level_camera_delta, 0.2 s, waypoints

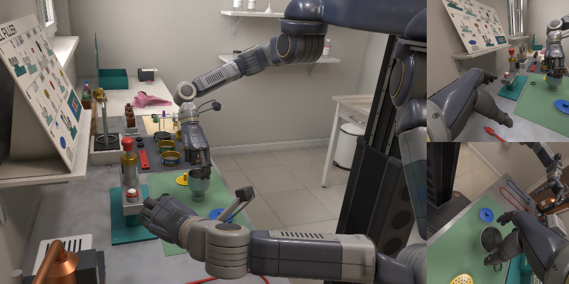R -20 502 938, 0 100 0, 38 0 -93, 90, tips 15 -6 124, 24 99 125, 7 99 125, -10 40 66, -21 38 59. L -59 445 586, -6 74 67, 82 42 -39, 96, tips 15 12 123, 21 -106 124, 4 -106 125, -13 -107 122, -28 -104 102. Base. Camera 619, 2 40 92, 100 -5 0

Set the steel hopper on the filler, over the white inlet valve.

R499526499500501499499t500500500i500500500m500500500r500500500l501500500 L500500499 B500500500
